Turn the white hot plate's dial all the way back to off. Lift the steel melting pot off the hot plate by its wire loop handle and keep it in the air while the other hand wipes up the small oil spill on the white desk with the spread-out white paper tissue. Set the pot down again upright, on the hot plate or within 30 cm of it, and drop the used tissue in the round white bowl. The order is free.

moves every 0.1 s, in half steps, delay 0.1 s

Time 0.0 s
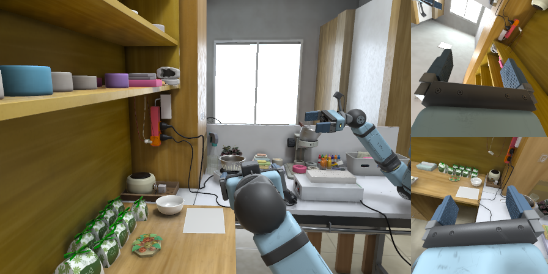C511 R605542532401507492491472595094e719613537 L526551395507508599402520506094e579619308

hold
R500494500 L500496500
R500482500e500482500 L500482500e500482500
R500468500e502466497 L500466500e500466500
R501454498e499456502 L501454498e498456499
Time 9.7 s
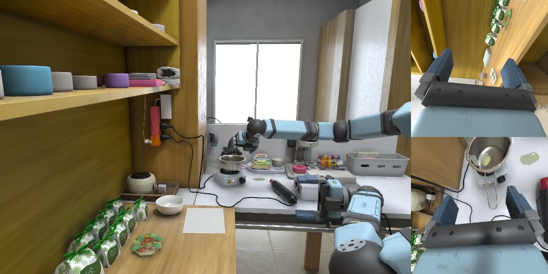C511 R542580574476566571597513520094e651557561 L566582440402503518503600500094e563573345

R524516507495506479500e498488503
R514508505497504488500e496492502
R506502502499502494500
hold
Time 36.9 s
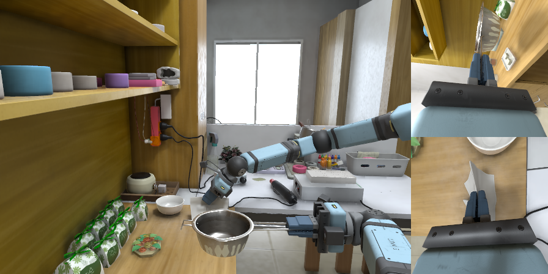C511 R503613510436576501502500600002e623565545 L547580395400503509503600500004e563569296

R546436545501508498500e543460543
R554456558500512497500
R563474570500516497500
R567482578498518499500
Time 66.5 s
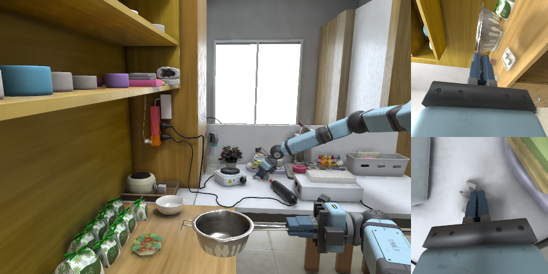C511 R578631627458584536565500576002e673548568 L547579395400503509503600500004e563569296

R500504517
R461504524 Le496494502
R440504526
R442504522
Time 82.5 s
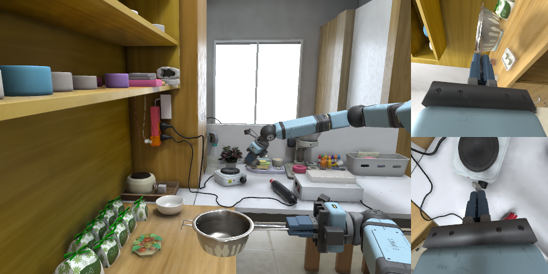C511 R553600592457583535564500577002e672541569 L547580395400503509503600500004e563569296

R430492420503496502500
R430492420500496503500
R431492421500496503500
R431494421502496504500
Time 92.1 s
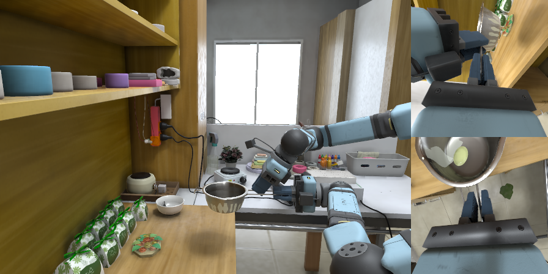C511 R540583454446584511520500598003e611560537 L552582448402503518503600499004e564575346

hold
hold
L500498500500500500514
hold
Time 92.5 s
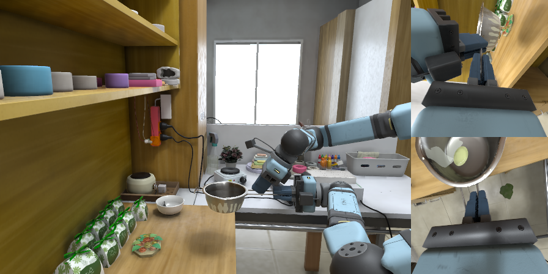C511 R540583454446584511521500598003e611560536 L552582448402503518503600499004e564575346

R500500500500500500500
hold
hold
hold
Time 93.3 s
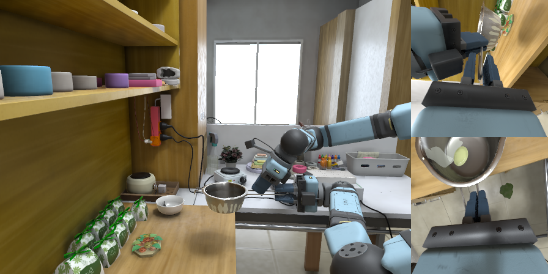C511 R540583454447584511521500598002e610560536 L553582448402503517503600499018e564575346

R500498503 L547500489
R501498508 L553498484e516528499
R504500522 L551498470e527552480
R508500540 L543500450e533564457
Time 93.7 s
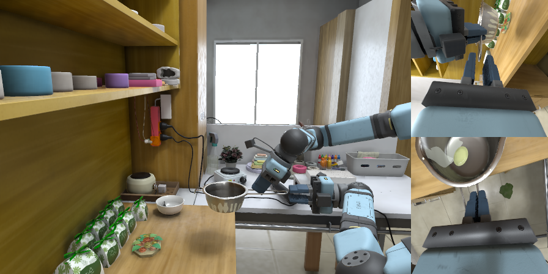C511 R541583455447584511520500598002e611560537 L564581445402503518503600499018e566579346

R510500561500506500500 L535500437e535566441
R509500580500512500500 L525498431e538564434
R507502596500520500500 L515500442e536552440
R505504602502528501500 L510500458e526534457
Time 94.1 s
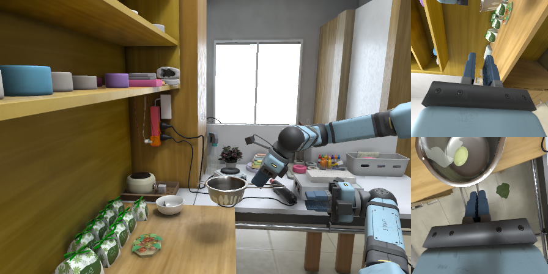C511 R542583470448584514527500596002e620558545 L571581431402504518504600499018e574593335

R503506606502532501500 L506500477e515518476
R502506607500534500500
R502504607499538502500
R502506607502538501500 L500500500
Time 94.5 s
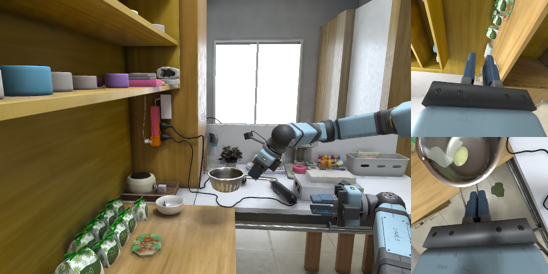C511 R543584494453584527550500587002e631555554 L572581427402503518503600499018e578597329

R503506606502536501500
R503504606500538500500
R503504606500538500500
R503504606502536501500
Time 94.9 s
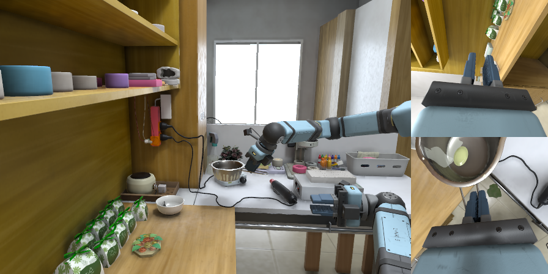C511 R544586517463584539573500569002e640553558 L572581427402503518503600499018e578597329

R502506607502534501500
R501506609502532501500
R499506608502530501500
R498506609502526501500
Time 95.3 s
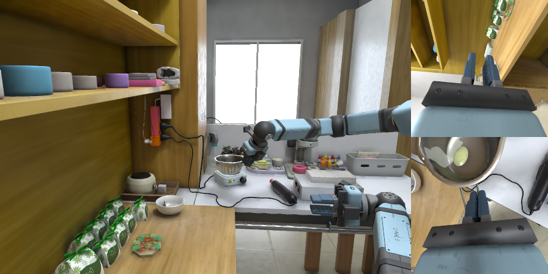C511 R544587541474584547588500548002e646551561 L572581427402503518503600499018e578597329

R498508609500524500500
R496508608502524501500
R496508608502522501500e500490503
R496508608502522501500
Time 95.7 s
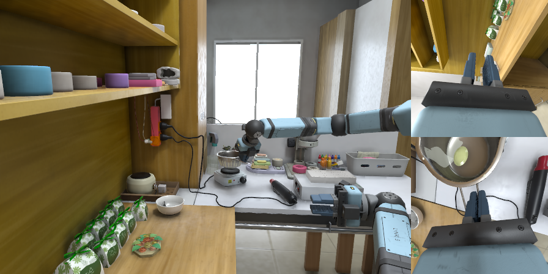C511 R544589566484584551595500530002e649550562 L572581427402503518503600499018e578597329

R496512598502520501500
R496520581503514500500
R496528561503510500500
R495534541502506501500
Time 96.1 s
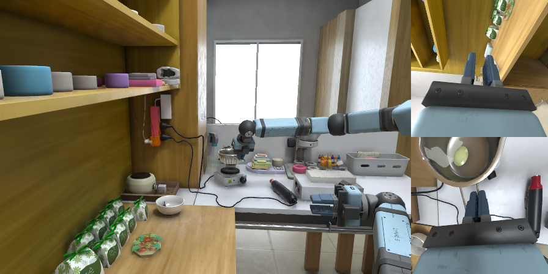C511 R543593586491584553598500517002e647550562 L572581427402503518503600499018e578597329

R495536524
R499534512
R499526504
R499520502500500500500
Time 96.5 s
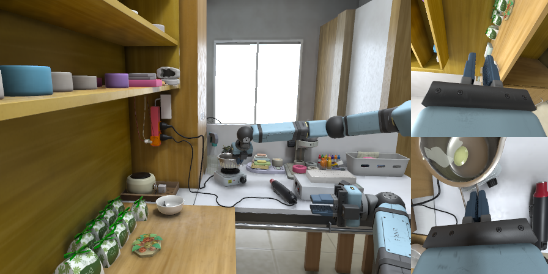C511 R543601591492584554599500516002e646552561 L572581427402503518503600499018e578597329

R500514500
R500508497
R500504497
hold
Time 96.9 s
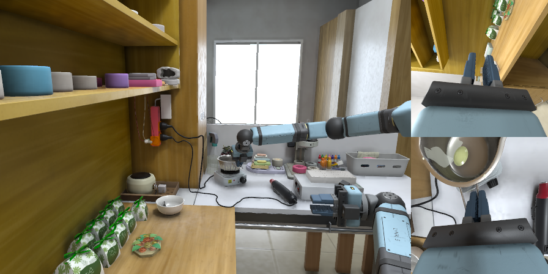C511 R542603591491584554599500516002e646553560 L572581427402503518503600499018e578597329

hold
R500502500498500499513
hold
hold
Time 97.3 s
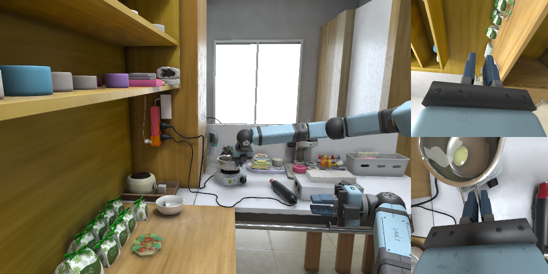C511 R542603591492584554599500515016e645553560 L572581427402503517503600499018e578597329

hold
hold
hold
hold
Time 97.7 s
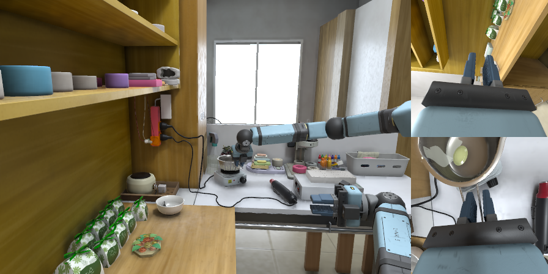C511 R542603591492584554599500515015e645553560 L572581427402503517503600499018e578597329

R500498500
R500490497
R501482496
R502474494
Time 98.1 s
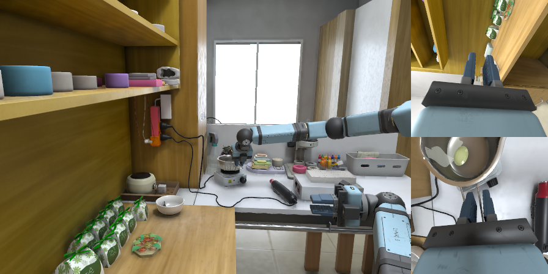C511 R542602591492584554599500515015e645553560 L572581427402503517503600499018e578597329

R501466488502500501500
R504460478504500501500
R506454465507500500500
R509450450509500501500
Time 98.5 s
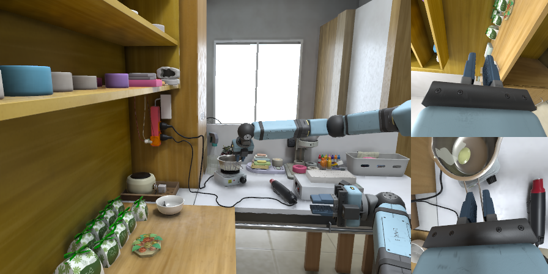C511 R543594587491583556599500516015e647551561 L572581427402503517503600499018e578597329

R511446437512500501500
R511448434513500502500
R510452438513500502500e498486503
R508464451509500501500e496486502
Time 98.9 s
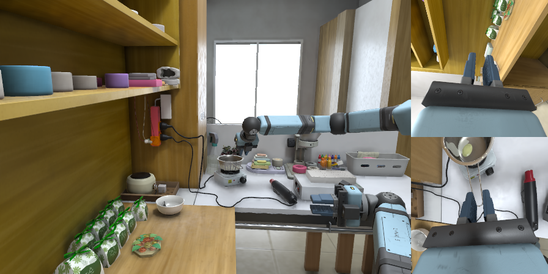C511 R545583573490577563599500516015e648549563 L572581427402503517503600499018e578597329

R505476469507500500500 L500500500
R502488484
R500496493
hold
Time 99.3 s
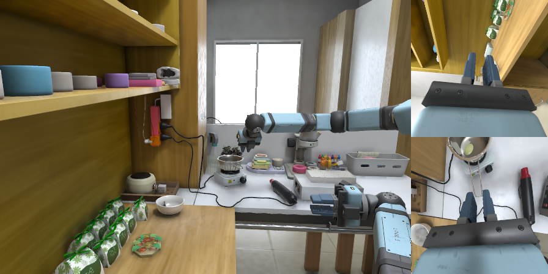C511 R546578567489574566599500516015e647547563 L572581427402503517503600499018e578598329

hold
hold
hold
hold
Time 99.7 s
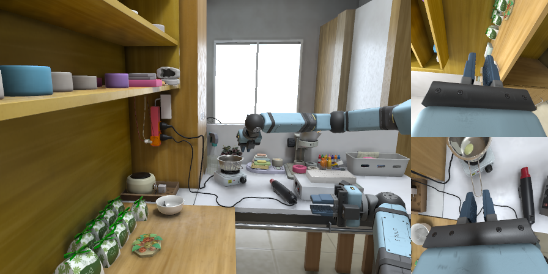C511 R546578567490574566599500516015e647547563 L572581427402503517503600499018e578598329

hold
hold
hold
hold
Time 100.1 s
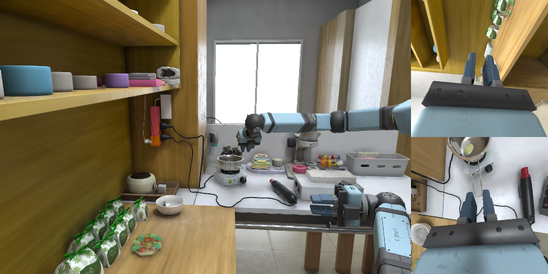C511 R546578567490574566599500516015e647547563 L572581427402503517503600499018e578598329

hold
hold
hold
hold
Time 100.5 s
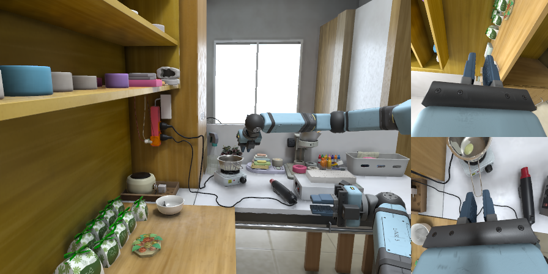C511 R546578567490574566599500516015e647547563 L572581427402503517503600499018e578598329

hold
hold
hold
hold
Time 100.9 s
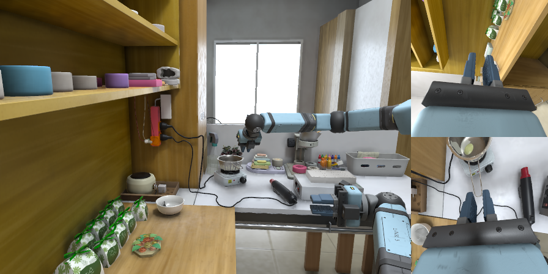C511 R546578567490574566599500516015e647547563 L572581427402503517503600499018e578598329

done
